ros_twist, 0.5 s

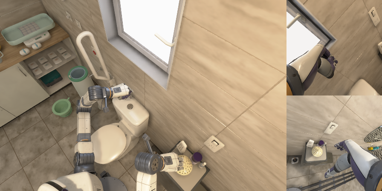R 513 85 1328, 0 0 -100, 100 0 0, 96, tips 15 -12 123, 21 106 124, 4 106 125, -13 107 122, -28 104 102. L 400 491 1314, 41 14 -90, -90 -9 -43, 0, tips 21 -45 81, 18 -48 124, 6 -43 74, -10 -40 66, -22 -39 60. Base. Camera 377 -31 2168, 10 51 -85, 98 -21 -1

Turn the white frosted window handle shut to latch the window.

right_twist: {linear: {x: 0.000, y: 0.000, z: 0.000}, angular: {x: 0.00, y: 0.00, z: 0.00}}
right_gripper: {position: 0.096}
right_thumb: {thumb_x: 0.000, thumb_y: 0.000, thumb_z: 0.000}
right_index: {index_x: 0.000, index_y: 0.000, index_z: 0.000}
right_middle: {middle_x: 0.000, middle_y: 0.000, middle_z: 0.000}
right_ring: {ring_x: 0.000, ring_y: 0.000, ring_z: 0.000}
right_little: {little_x: 0.000, little_y: 0.000, little_z: 0.000}
left_twist: {linear: {x: 0.071, y: 0.060, z: 0.201}, angular: {x: 0.18, y: -0.67, z: 0.18}}
left_gripper: {position: 0.000}
left_thumb: {thumb_x: 0.000, thumb_y: 0.000, thumb_z: 0.000}
left_index: {index_x: 0.000, index_y: 0.000, index_z: 0.000}
left_middle: {middle_x: 0.000, middle_y: 0.000, middle_z: 0.000}
left_ring: {ring_x: 0.000, ring_y: 0.000, ring_z: 0.000}
left_little: {little_x: 0.000, little_y: 0.000, little_z: 0.000}
cmd_vel: {linear: {x: 0.000, y: 0.000}, angular: {z: 0.000}}
